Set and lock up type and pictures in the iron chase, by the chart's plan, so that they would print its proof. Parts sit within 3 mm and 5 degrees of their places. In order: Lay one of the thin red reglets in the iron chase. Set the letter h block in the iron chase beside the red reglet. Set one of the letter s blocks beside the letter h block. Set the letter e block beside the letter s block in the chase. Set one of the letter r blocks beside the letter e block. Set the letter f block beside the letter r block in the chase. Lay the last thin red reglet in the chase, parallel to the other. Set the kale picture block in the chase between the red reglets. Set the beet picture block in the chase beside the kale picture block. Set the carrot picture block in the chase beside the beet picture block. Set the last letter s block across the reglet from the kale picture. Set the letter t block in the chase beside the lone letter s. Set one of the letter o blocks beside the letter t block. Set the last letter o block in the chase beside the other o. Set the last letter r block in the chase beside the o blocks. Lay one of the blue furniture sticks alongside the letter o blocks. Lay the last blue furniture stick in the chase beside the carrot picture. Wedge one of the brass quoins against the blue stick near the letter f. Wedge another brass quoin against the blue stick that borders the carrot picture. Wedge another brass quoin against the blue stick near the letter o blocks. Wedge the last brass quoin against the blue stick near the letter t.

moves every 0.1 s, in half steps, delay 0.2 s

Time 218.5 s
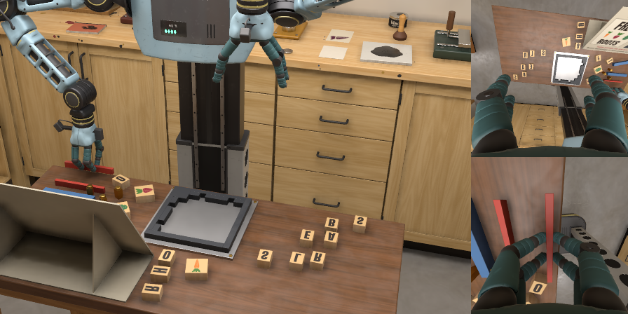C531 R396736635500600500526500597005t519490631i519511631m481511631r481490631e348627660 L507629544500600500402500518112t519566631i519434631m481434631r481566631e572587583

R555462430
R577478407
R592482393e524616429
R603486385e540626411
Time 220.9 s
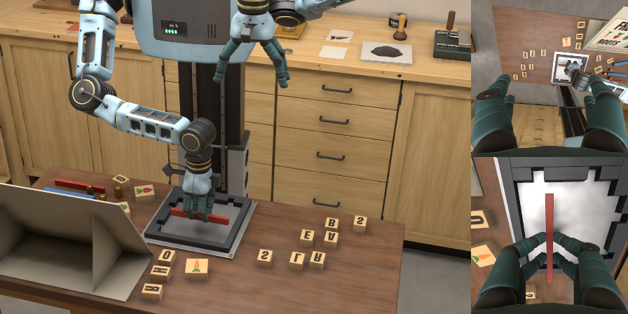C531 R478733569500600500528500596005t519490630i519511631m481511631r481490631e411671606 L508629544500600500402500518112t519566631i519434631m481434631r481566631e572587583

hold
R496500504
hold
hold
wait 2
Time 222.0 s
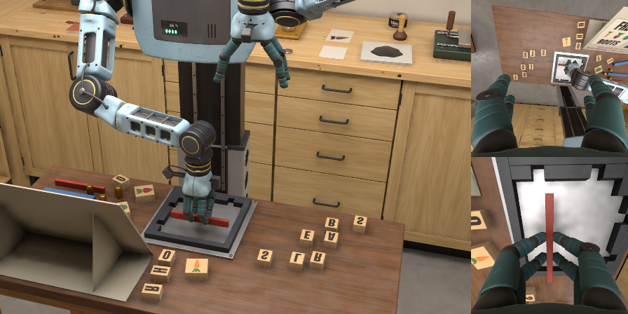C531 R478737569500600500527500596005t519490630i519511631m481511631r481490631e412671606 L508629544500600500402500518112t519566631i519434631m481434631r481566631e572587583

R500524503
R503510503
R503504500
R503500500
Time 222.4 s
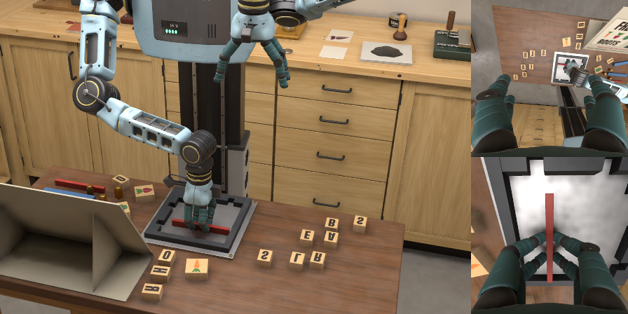C531 R478741569500600500527500596005t519490630i519511631m481511631r481490631e413672607 L508629544500600500402500518112t519566631i519434631m481434631r481566631e572587583

hold
hold
Rt500506498i500488495m500489496r500510496
Rt500502500i500496499m500496499r500503499
Rt500499500i500501500m500501500r500499500
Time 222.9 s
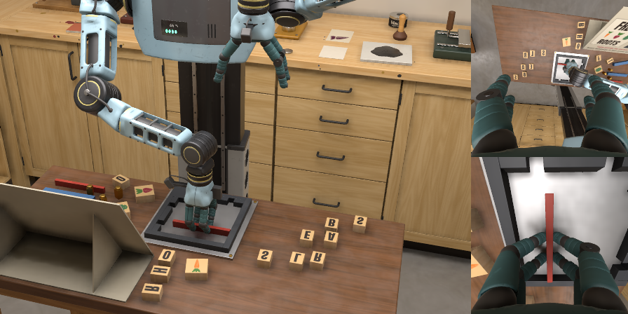C531 R479741568500600500527500596005t519490631i519511631m481511631r481490631e414672607 L508629544500600500402500518112t519566631i519434631m481434631r481566631e572587583

Rt500497500i500503500m500503500r500497500
Rt500497500i500504500m500504500r500497500
Rt500498500
Rt500498500r500498500
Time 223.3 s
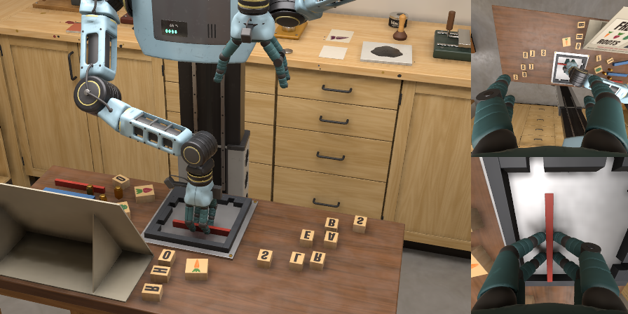C531 R479741568500600500527500596011t519487631i519514631m481514631r481487631e414672607 L508629544500600500402500518112t519566631i519434631m481434631r481566631e572587583

hold
Rr500499500
Rt500499500r500499500
R500496503
R500478503
R499456501
R499432501
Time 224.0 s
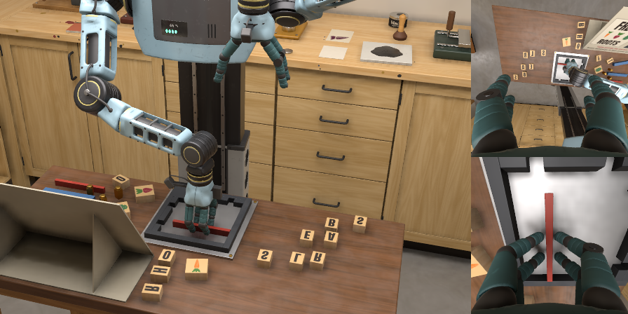C531 R479740568501600500527500596015t519484631i519515631m481515631r481484631e414672607 L508629544500600500402500518112t519566631i519434631m481434631r481566631e572587583

R497418503
R500408503
R499402501
R500390503e487462463
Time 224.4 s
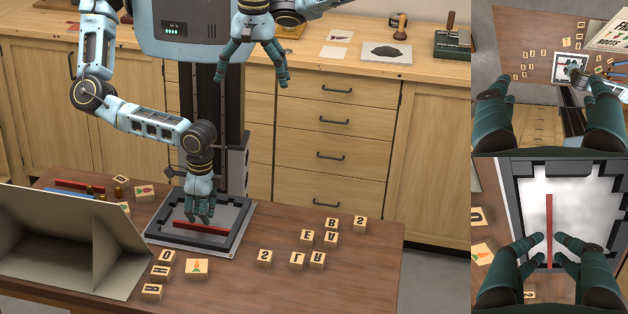C531 R479728568501600499527500596015t519484631i519516631m481516631r481484631e411670605 L508629544500600500402500518112t519566631i519434631m481434631r481566631e572587583

R499380501e489454456
R499382501e489442450
R500392503e489438450
R498416504e490438454
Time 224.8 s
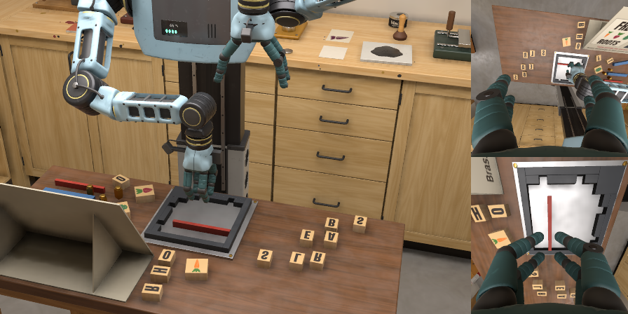C531 R479709568501600499527501596015t519484631i519516631m481516631r481484631e408663599 L508629544500600500402500518112t519566631i519434631m481434631r481566631e572587583

R498438504e491446464
R497464503e495464477
hold
hold
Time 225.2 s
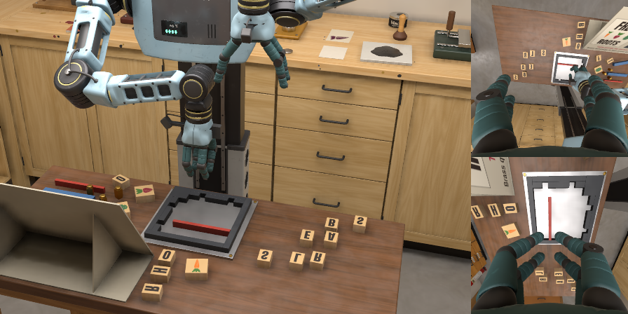C531 R479698568500600499527501596015t519484631i519516631m481516631r481484631e407654592 L508629544500600500402500518112t519566631i519434631m481434631r481566631e572587583

hold
hold
R500502503 L497502503
R500512503e501512499 L498512504e499514499
R500528503e500528500 L498528504e499530499
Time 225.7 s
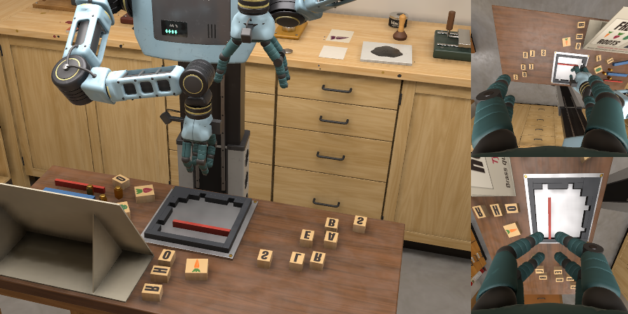C531 R479697568500600500527500596015t519484631i519516631m481516631r481484631e407653592 L508629544500600500402500518112t519566631i519434631m481434631r481566631e572587583

R497544503e500544500 L498544504e499546499
R497558503e499554501 L499558501e500554497
R497562503e499556501 L499562501e500556497
R499560501e500554500 L497558503e499556499
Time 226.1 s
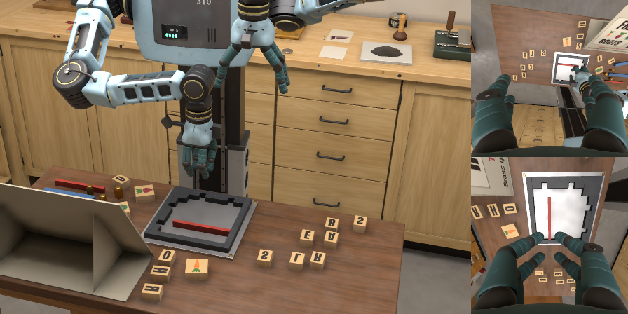C531 R479702568500600500527500596015t519484631i519516631m481516631r481484631e407660592 L508635544500600500402500518112t519566631i519434631m481434631r481566631e573593583

R499556501e500554500 L498556504e499556499
R498554504e500554500 L498552504e499556499
R498554504e500554500 L498554504e499554499
R498552504e500554500 L497550503e497554497
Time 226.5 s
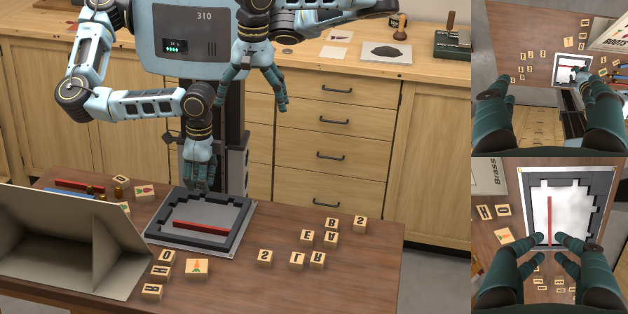C531 R479713568500600500527500596015t519484631i519516631m481516631r481484631e407669592 L508645544500600500402500518112t519566631i519434631m481434631r481566631e573603583

R499552501e500554500 L497552503e497554497
R499552501e500554500 L497552503e497554497
R499548501e501552499 L498550504e499552499
R497540503e500548497 L498540504e497548500
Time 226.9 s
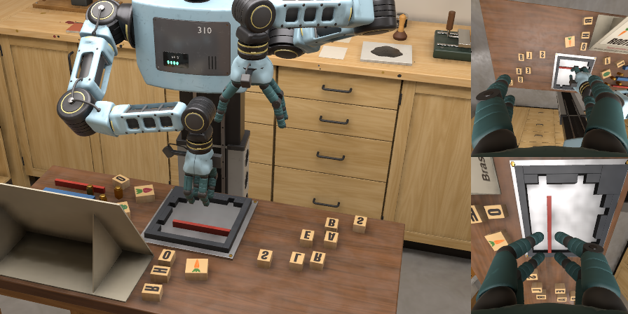C531 R479723568500600500527500596015t519484631i519516631m481516631r481484631e407678592 L508655544500600500402500518112t519566631i519434631m481434631r481566631e573612582

R498524504e500534497 L498524504e497534500
hold
hold
R499500501
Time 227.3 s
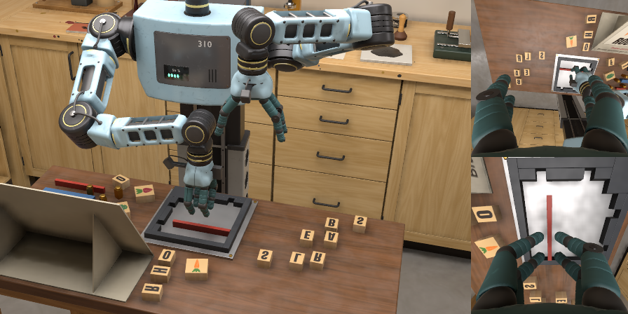C531 R479728568500600500527500596015t519484631i519516631m481516631r481484631e407684592 L508660544500600500402500518112t519566631i519434631m481434631r481566631e573618583

hold
L499500501
hold
R494498503 L496502501500498500500t500492500i500508500m500508500r500492500
R481494506e479486495 L489510500500490500500t500488500i500512500m500512500r500488500
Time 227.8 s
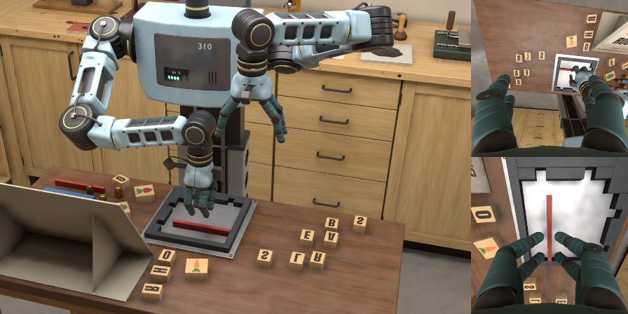C531 R479728568500600500527500596015t519484631i519516631m481516631r481484631e407684592 L508661544500600500402500518112t519566631i519434631m481434631r481566631e572618583

R461486509e459476494 L478524494500480500500t500489500i500512500m500512500r500488500
R436476513e435474500 L461542487500466500500t500489500i500511500m500511500r500489500
R409468517e412464508 L447560481500454500500t500489500i500511500m500511500r500489500
R383462521e389458521 L434580474499440499500t500489500i500511500m500511500r500489500
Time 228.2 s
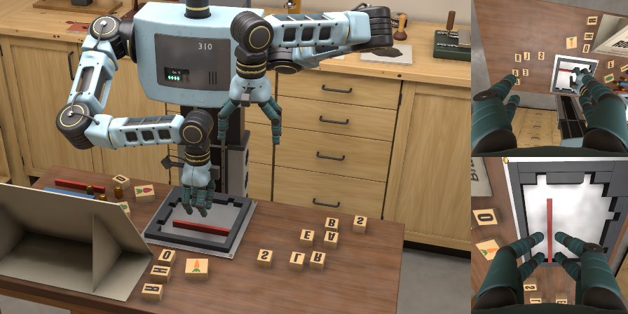C531 R476727569500600499527500596015t519484631i519516631m481516631r481484631e401682591 L506663543500600500401500511092t519554631i519446631m481446631r481554631e570618581

R365458525 L428594469499430499500t500489500i500511500m500511500r500489500
R355460526 L423604468497424500500t500489500i500511500m500511500r500489500
R352466526 L422608469499422501500t500489500i500511500m500511500r500489500
R352474526 L425614469497422503500t500488500i500511500m500511500r500489500
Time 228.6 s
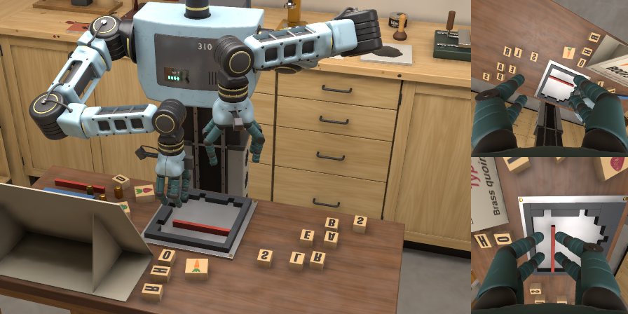C531 R456721572501600499527501596015t519484631i519516631m481516631r481484631e381675597 L495677538501600501403501477066t519540631i519458631m481458631r481542631e560619574

R352482529 L426618470497422503500t500495500i500512500m500512500r500488500e415530459
R352490529 L426622470496422501500t500494500i500505500m500505500r500495500
R356496527 L427626472497422500500i500506500m500506500r500494500
R370500525 L429630476497422500500t500494498i500507498m500507498r500493498
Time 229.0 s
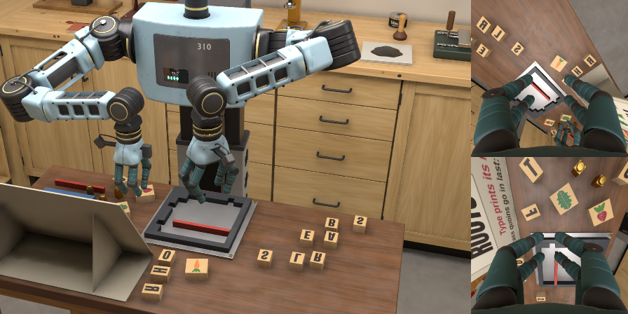C531 R429716576501600499527500596015t519484631i519516631m481516631r481484631e361670613 L481699532501600501426501432041t519529631i519471632m481471632r481529632e546624566

R389504521 L433630478497424503500t500499499i500502499m500502499r500498499
R417504517 L438620481497430503500i500501500m500501500r500499500
R443502512 L450602484497440503500t500501501
R470500506 L462578489496454501500
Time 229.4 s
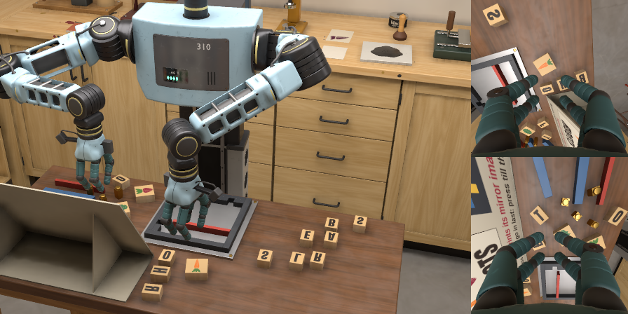C531 R410717579501600499527500596015t519484631i519516631m481516631r481484631e351664631 L470718528501600502458502409033t519524630i519475631m481476631r481525631e531635561

L475554493496468501500
L486530497
L494512500
hold
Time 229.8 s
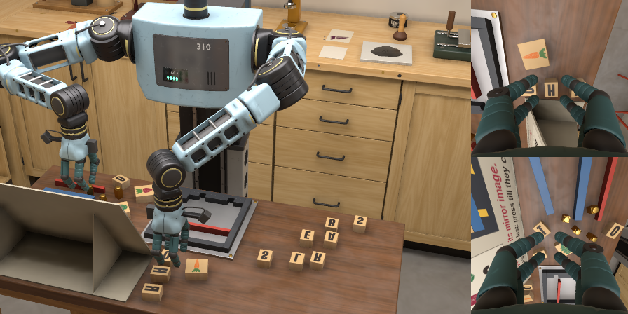C531 R404717580501600500527500596015t519484631i519516631m481516631r481484631e350662634 L463731526501600501483501401034t519525631i519475631m481475631r481525631e523642561

hold
hold
hold
hold
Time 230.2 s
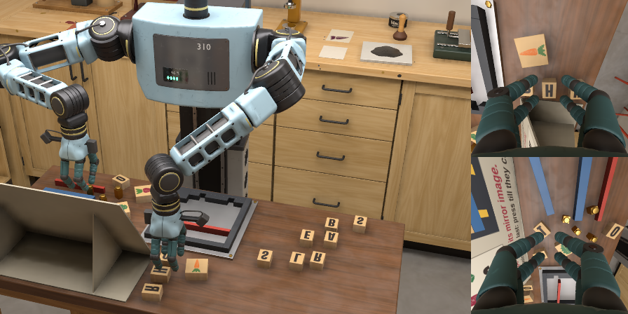C531 R404717580501600500527500596015t519484631i519516631m481516631r481484631e350662634 L463732526500600500484500401034t519525631i519475631m481475631r481525631e522642561

R506498503 L506498503
R507498502
hold
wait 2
L499516501
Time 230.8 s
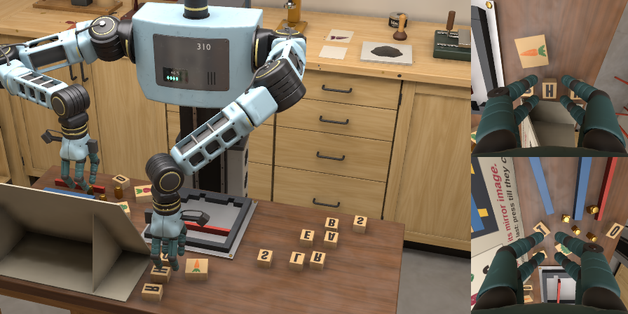C531 R405717580500600500527500596015t519484631i519516631m481516631r481484631e350663634 L463731526500600500484500401034t519525631i519475631m481475631r481525631e523642561

L497534503
L496544501
L496542501
L499536501
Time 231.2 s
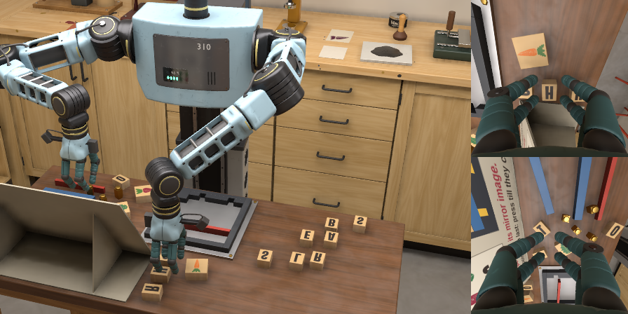C531 R405717580501600500527500596015t519484631i519516631m481516631r481484631e350663633 L463737526500600500484500401034t519525631i519475631m481475631r481525631e521645561

L501528501
hold
hold
hold
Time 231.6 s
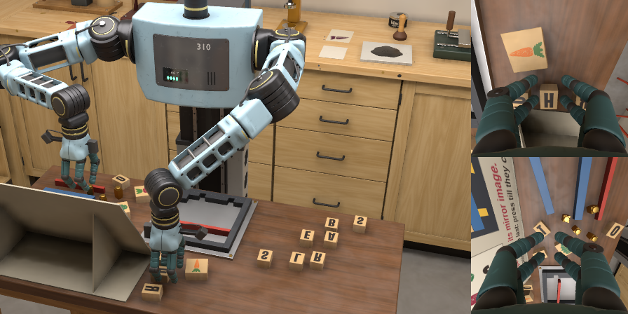C531 R405717580501600500527500596015t519484631i519516631m481516631r481484631e350663633 L462741526500600500484500401034t519525631i519475631m481475631r481525631e520649561

hold
Lt500495500i500505500m500505500r500495500
L501500501
Lt500495500i500505500m500505500r500495500
Lt500498499i500504499m500504499r500496499
Lt500496498i500508497m500509497r500491497
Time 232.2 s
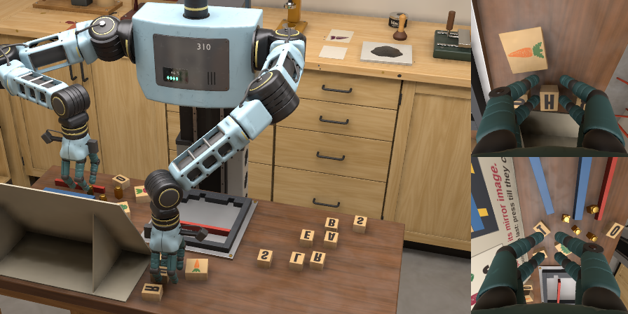C531 R405717580501600500527500596015t519484631i519516631m481516631r481484631e350663633 L462741526500600500484500401025t519520631i519479631m481478631r481522631e520649561

Lt500493497i500512495m500514495r500486495
Lt500493498i500511496m500515495r500485495
hold
Li500503499
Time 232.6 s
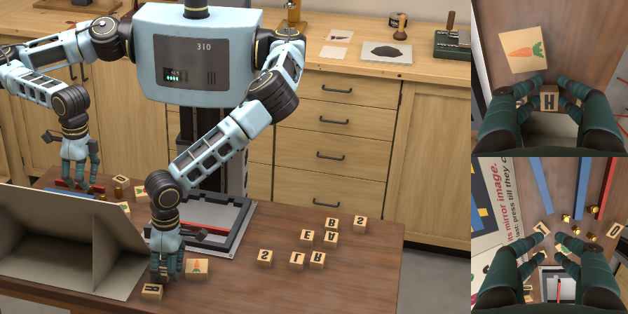C531 R405717580501600500527500596015t519484631i519516631m481516631r481484631e350663633 L462741525500600500484500401008t519514629i519490627m481479631r481521631e519649561

Lt500506503i500490504m500502500r500498500
L503484503m500503500r500497500
L503458503
L507436507500494500500m500505500
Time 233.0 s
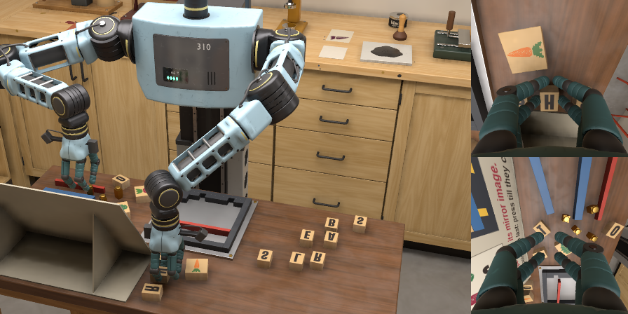C531 R405717580501600500527500596015t519484631i519516631m481516631r481484631e350663633 L462741526500600500484500401015t519517631i519486629m481478631r481521631e520649561

L515424516500484500500r500495500
L527434529501470501500m500506499r500494499e534440501
L541454547501452501500e548440505
L556474563503434500500m500507498r500493498e561456504
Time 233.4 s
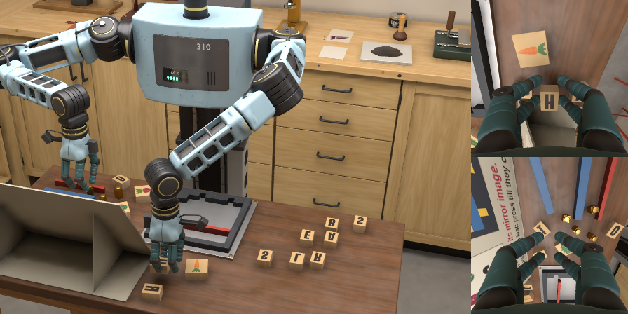C531 R405717580501600500527500596015t519484631i519516631m481516631r481484631e350663634 L464730528500600499492499400020t519518631i519482631m481479632r481521632e524640561

L568486579501418499500e572462507
L573492588501408499500m500508498r500492498e582474509
L576498593501402499500e583486510
L573504593503400500500m500508497r500491497e584498512
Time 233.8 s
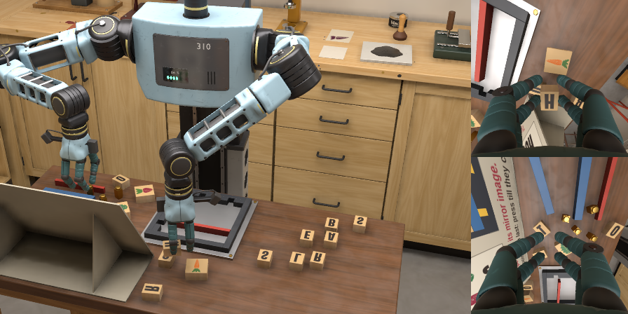C531 R405717580501600500527500596015t519484631i519516631m481516631r481484631e350663634 L473727539500600499534499406020t519518631i519482631m481479632r481521632e536632562

L570512593503400500500m500509497e584516512
L565518587503404500500r500490497e575518513
L558520577503414500500m500510497e569528512
L547518563501430499500r500490497e559538511
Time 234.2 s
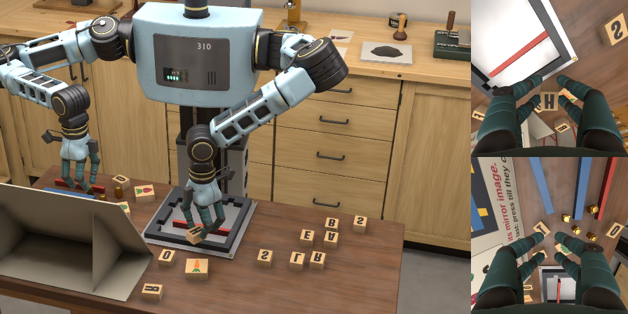C531 R405717580501600500527500596015t519484631i519516631m481516631r481484631e350662634 L484728552500600499575500434020t519518631i519482631m481479632r481521632e550633564

L535514547501446499500m500511496r500489497e549544509
L523510531500466500500e534536507
L512504516500482500500m500511496r500489496e517522503
Lm500512496r500488496
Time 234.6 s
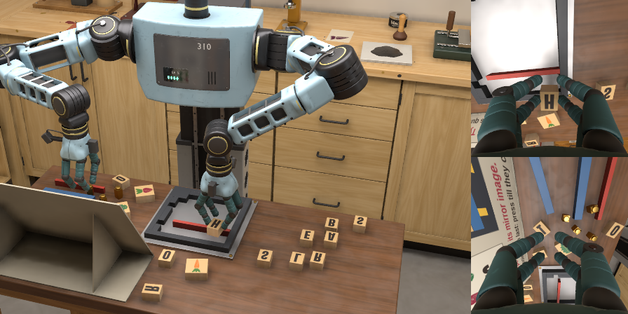C531 R405717580501600500527500596015t519484631i519516631m481516631r481484631e350662633 L491731562500600500595500468020t519518631i519482631m481479632r481521632e559639566

L501500504
Lr500487496
Lm500513496
hold
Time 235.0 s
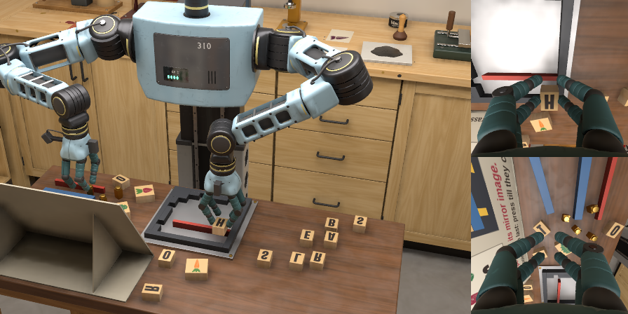C531 R405717580500600500527500596015t519484631i519516631m481516631r481484631e350662633 L492731564500600500596500473020t519518631i519482631m481479631r481521632e559640566

Lm500514495r500486495
L501504501
L499514499e497518497
L499524499m500515495r500485495e503530497
L500532497e503538497
L501532499e503530497
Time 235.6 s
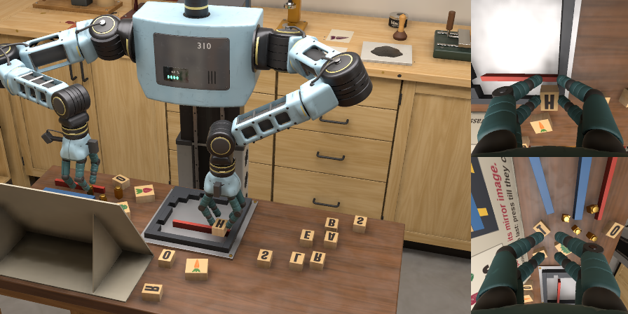C531 R405717580500600500527500596015t519484631i519516631m481516631r481484631e350662633 L492733563500600500596500473020t519518631i519482631m481479631r481520631e559642566

L503524500m500516495r500484495e497516497
L504514502r500484494e503512500
L504508502m500517494e507514502
L506502500r500483494
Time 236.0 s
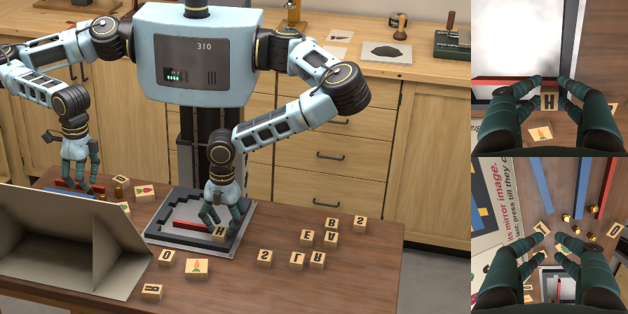C531 R405717580500600500527500596015t519484631i519516631m481516631r481484631e350662633 L492738563500600500596500473020t519518631i519482631m481479631r481520631e559646566

hold
Lm500518494
L501500501r500482494
hold
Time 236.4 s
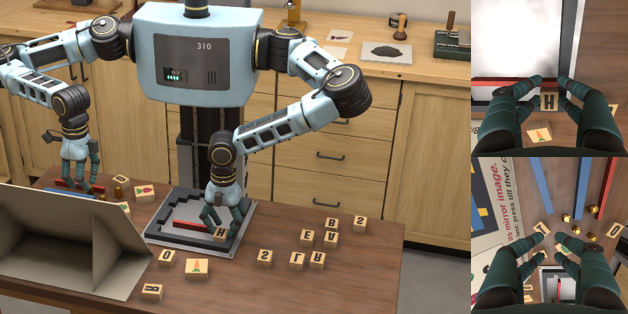C531 R405717580500600500527500596015t519484631i519516631m481516631r481484631e350662633 L492738563500600500596500473020t519518631i519482631m481479631r481520631e560648566

Lm500519494
Lt500506500i500494501m500513495r500488495
Lt500510500i500490501m500508496r500493496
Li500491500m500507495r500494495
Lm500505496r500496496
Lm500504497r500497497
Lm500503499r500498499
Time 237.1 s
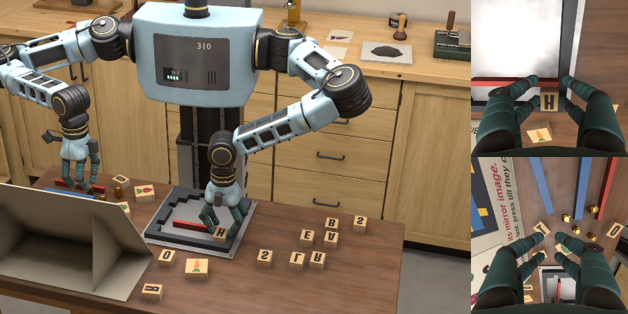C531 R405717580501600500527500596015t519484631i519516631m481516631r481484631e350662633 L492738563500600500596500473039t519528631i519473631m481479630r481521629e560648566

Li500499500m500502499r500499499
Lm500501500r500501500
Lm500499500r500502501
Lm500498501r500502501
Lm500497501r500504502
